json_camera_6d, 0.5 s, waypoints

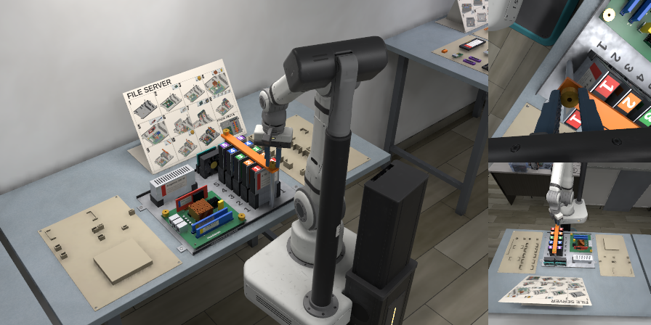R 88 0 1734, 1 81 59, -98 -10 15, 20. Base. Camera 1208, -1 -80 -59
{"arm": {"position": [0.088, 0.000, 1.734], "rotation": [-0.179, 0.584, -0.792, -0.984, -0.096, 0.151], "gripper": 0.020}, "base": [0.000, 0.000, 0.000]}

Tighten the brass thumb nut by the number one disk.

{"arm": {"position": [0.088, -0.001, 1.734], "rotation": [-0.957, 0.181, -0.226, -0.289, -0.565, 0.773], "gripper": 0.017}, "base": [0.000, 0.000, 0.000]}
